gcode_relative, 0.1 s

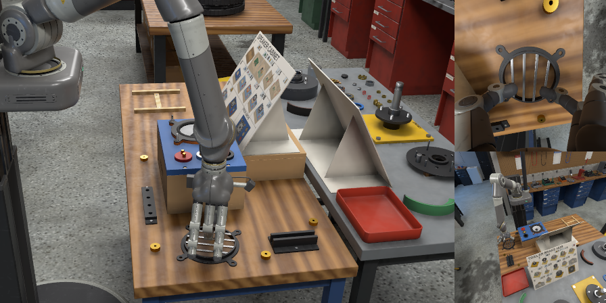R 484 -262 852, 0 -2 -100, -27 -96 2, 39, tips 0 -36 163, 30 120 161, 0 27 159, -30 122 159. Base. Camera 293 -1406 1694, 17 87 -47, 99 -17 5

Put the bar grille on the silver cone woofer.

G91 G1 X0.1 Y-0.3 Z-0.8 A0.0 B0.0 C0.0 S42.3
M100 (thumb) 0.0 1.4 -1.1
